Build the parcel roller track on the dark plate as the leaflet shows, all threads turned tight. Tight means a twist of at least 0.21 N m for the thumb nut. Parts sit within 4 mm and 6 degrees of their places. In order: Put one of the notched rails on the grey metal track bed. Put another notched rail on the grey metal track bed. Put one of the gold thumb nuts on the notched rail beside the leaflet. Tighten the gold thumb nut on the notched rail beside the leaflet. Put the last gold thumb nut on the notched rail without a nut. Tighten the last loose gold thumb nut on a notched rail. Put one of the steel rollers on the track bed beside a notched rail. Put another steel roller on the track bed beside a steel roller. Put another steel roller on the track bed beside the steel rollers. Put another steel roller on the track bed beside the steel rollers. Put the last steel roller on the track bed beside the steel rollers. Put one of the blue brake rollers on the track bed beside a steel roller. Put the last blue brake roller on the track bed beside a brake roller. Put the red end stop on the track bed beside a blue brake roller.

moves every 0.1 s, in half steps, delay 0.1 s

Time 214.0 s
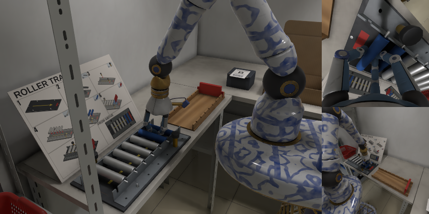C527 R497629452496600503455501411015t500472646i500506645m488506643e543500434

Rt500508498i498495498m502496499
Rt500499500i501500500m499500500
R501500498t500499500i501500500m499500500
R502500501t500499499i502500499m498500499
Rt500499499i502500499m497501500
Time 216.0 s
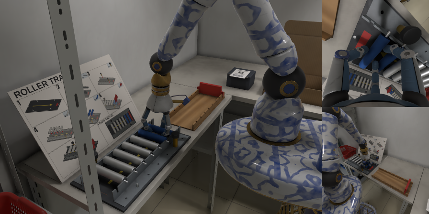C527 R498626454496600503455501411042t500473646i525514647m473515647e545499434

R519438530t500506498i493496497m507496497
R533460552500500497500t500501500i499499500m501500500
R546480574500502497500t500501500i498499500m502499500
R556492587498502499500t500497501i502501501m499501501
R560498592498502499500
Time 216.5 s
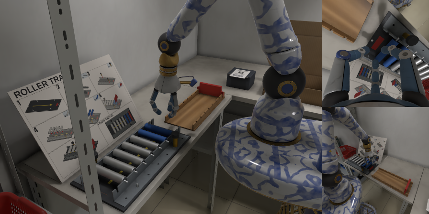C527 R507614467496600503454501411034t500475646i521512646m477513646e556493436

R560500592500502497500
R560500592
R560500592500502497500
R560500592
R560500592501502498500
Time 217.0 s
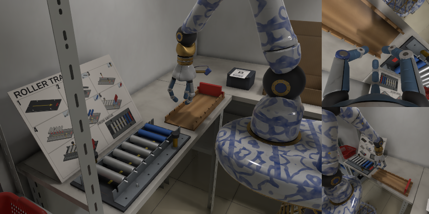C527 R523614492498600501453500412036t500474646i522513646m477513646e560493446

R562500592501504498500e496512538
R561500591
R558500591500502497500
R560498592
R561500591501502498500
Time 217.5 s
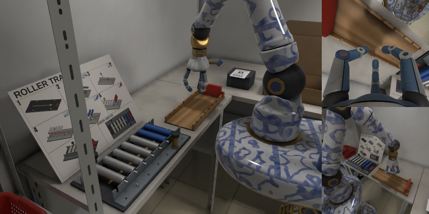C527 R540614517499600500451499413036t500474646i522513646m477513646e560497458

R559500590501502498500
R556500587
R551500578501502498500
R540500556
R524502537
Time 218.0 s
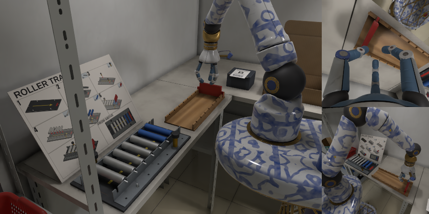C527 R555614539500600500449500414036t500474646i522513646m477513646e562504473

R511500519501500498500
hold
hold
hold
hold
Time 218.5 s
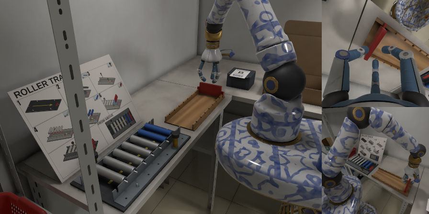C527 R557614543501600500450500414036t500474646i522513646m477513646e563506476

hold
R503512500500502500500
R504526501
R504534501
R503534500
R501532498502502501500e491514511
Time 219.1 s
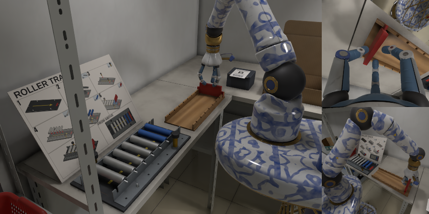C527 R558620543501600500449500414036t500474646i522513646m477513646e563508478

R501526498
R500514500500500500500
hold
hold
Rt500502500i498499500m501499500
Rt500505500i497498500m503498500
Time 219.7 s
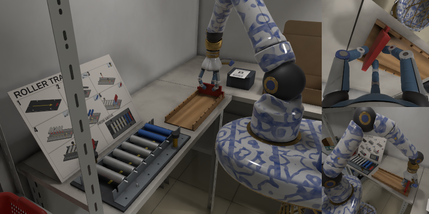C527 R558624543500600500448500414036t500474646i522513646m477513646e561511480

hold
Rt500505500i497498500m503498500
Rt500505500i496498500m503498500
Rm503498500
Rt500505500i496498500m503498500
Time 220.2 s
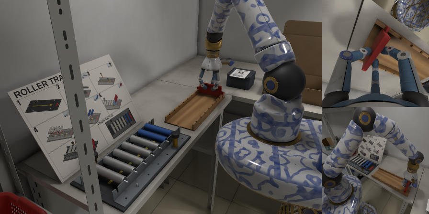C527 R558624543500600500448500414025t500481646i518510646m481511646e561510480

Rt500502500i496498500m504498500
Rt500499500i496497500m504498500
Ri496497500m499500500
Ri495497500
Ri498498500
Rt500508497i493495496m509495497
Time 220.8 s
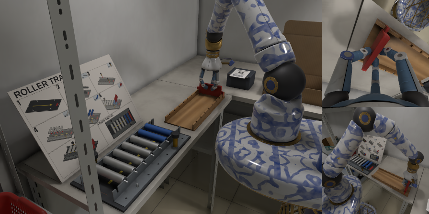C527 R558624543500600500448500414021t500480647i513508647m483510646e561510480

Rt500515493i486491490m518490491
Rt500519491i480487486m523487487
Rt500518491i484487488m516489490
Rt500519490i489487491m509489493
Rt500518491i490487492m508489494
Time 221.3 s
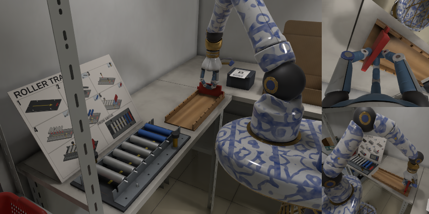C527 R558624543500600500448500414008t500483646i506507643m493507643e561511480

Ri491487492m507489494
R500496500
R500486500i491486491m507488493
R500474500
R500454500i492485492m506487494
R498438496
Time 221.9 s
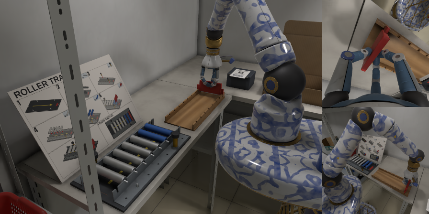C527 R558620543500600500448500414008t500482646i506507644m493507643e562509479

R488436483
R474448465t500519490i494484492m505487494
R458468440
R445486421
R438494411
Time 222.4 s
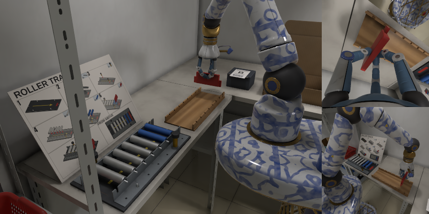C527 R551607533500600501448501414008t500482647i506506644m493506643e563501468

R436498409i495484493m504487495
R436500409
R436500409
R436498407t500520489i496484493m502487495
R435498408499500502500
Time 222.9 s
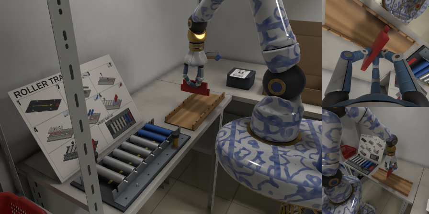C527 R533607508500600501448501414008t500481647i506506644m493506644e563495453

R436498409
R436498409
R438498408i496485493m501487495
R438500408
R436500409
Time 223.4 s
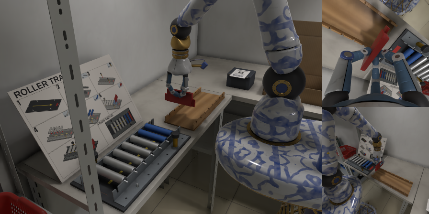C527 R516607483500600501448501414008t500481647i506505644m492505643e562492443

R438500413
R446510422e474506477
R458522440e470508484
R476528463e472510493
R490526487
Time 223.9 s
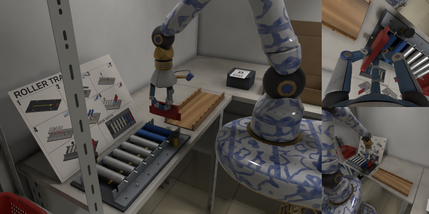C527 R502610463500600501448501414008t500481647i506505644m492505643e556493437

R498516499t501522489m501487496
R500504500499500502500
hold
hold
hold
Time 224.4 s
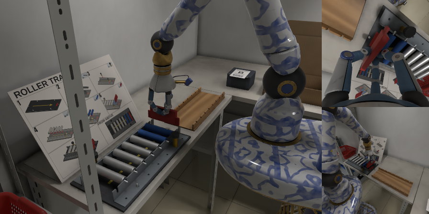C527 R501613462500600500448500414008t500481647i506505644m492505643e554494437

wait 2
R501504498504498501500
R501508496508496503500t501522488i497485494
R502512494509496505500
R501512496508498503500
R502510497504500501500
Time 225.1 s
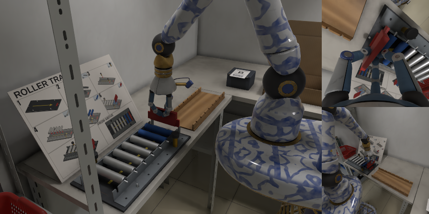C527 R502615462497600504450503413008t500481647i506505644m492505643e554494436

R502510497
R501512498500500497500
R500512500498500493500
R499514502497500495500
R499514502497500495500
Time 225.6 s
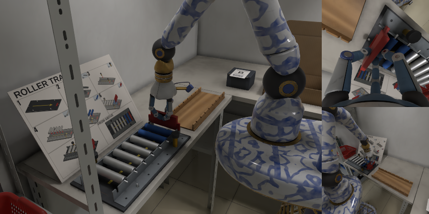C527 R502618461500600506450505413008t500481647i506505644m492505644e551495435

hold
hold
hold
R499502502t500517492i495493496m503494498
R499504502t500506498i499496499m500497499
